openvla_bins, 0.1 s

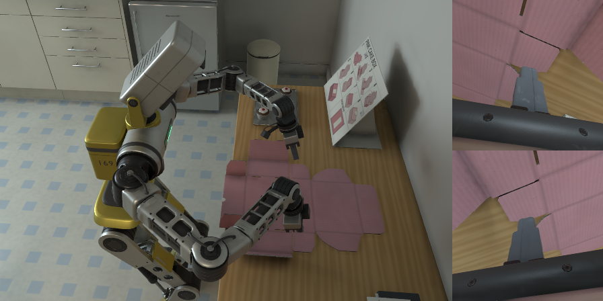R 225 237 1296, 30 62 72, 16 -78 61, 0. L 250 19 1529, 29 79 54, -1 -56 83, 0. Base. Camera 1140, -1 -73 -68

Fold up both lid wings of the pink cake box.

145 134 124 121 133 121 0 146 127 132 133 134 123 0 128 128 128
